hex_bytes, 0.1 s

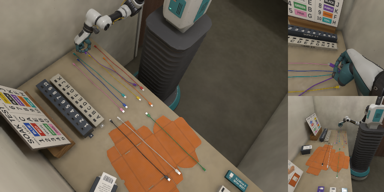R -251 1078 752, 14 95 -29, -91 0 -42, 0, tips 18 38 106, 19 52 108, 6 44 66, -10 42 59, -21 40 54. Base. Camera 2041, 10 91 40, 99 -11 0

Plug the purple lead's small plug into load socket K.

800807804800800800FFF8008008008008008008008008008008008008008008008EB8037FE
